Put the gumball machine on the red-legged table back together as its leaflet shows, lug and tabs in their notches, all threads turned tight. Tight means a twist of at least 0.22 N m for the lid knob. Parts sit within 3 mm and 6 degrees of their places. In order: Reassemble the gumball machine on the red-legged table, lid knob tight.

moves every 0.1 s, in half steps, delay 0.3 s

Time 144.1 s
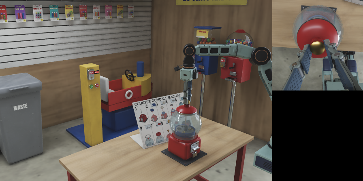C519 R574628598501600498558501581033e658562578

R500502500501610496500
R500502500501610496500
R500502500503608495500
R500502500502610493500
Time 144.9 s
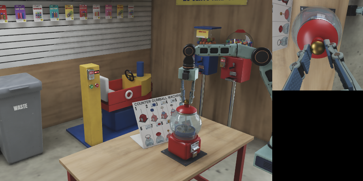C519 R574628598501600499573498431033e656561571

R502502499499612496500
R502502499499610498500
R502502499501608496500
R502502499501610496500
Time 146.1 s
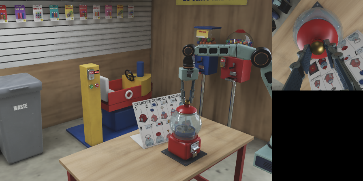C519 R574628599501600498400501508033e654561564

R499502498501608496500e485504483
R499502498501610496500
R499502498501610496500
R499502498499600496500
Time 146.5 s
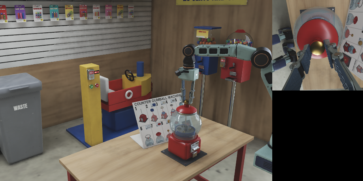C519 R574628599501600499439502579033e653561561

R499502498499560498500
R499502498499520498500
hold
hold
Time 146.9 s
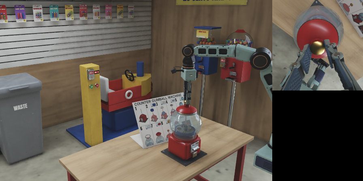C519 R574628598501600499501501600033e651561559

R500502500500500500511
hold
hold
hold
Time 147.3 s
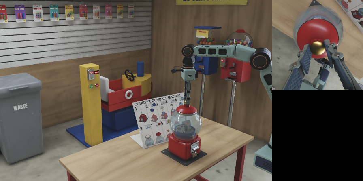C519 R574628598502600499503501600036e651562559

R500498500498488501500
R500500500498448501500
R500500500499410502500
R500500500499394502500
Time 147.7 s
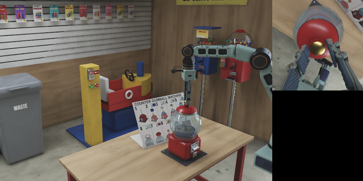C519 R574628598502600498499502600044e651562559

R500498500499392502500
R498500501499390502500
R501500502499390502500
R500500500499390502500
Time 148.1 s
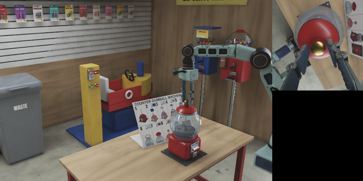C519 R574628598502600498433503574044e652561561

R500500500499390502500
R500500500499388502500
R501500502499390502500
R500500500499392502500
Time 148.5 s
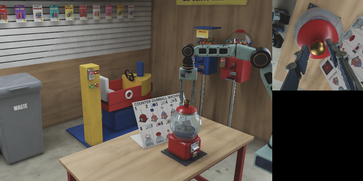C519 R574628598502600498400502500044e653561564

R500500500499392502500
R500500500498390501500
R500500500498390501500
R500502500499390502500
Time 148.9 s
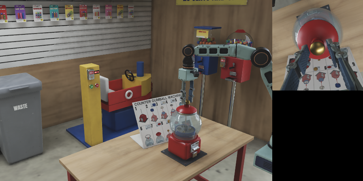C519 R574628598501600498432500427044e654561566

R502500499499390502500
R500498500499390502500
R498500501499390502500
R500500500499388502500
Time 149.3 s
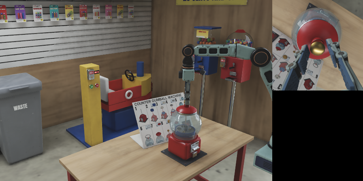C519 R574628598502600498507498400044e655561569

R502500499499390502500
R500500500499390502500
R500500500499392502500
R500500500499390502500
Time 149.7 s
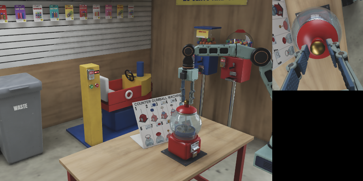C519 R574628598502600498578497438044e656561572

R500500500499392502500
R500500500499390502500
R500500500499392502500
R500500500499390502500
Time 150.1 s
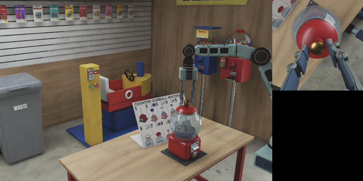C519 R574628598502600498599498515044e657562575

R500500500499400502500
R500500500501440502500
R500500500
hold
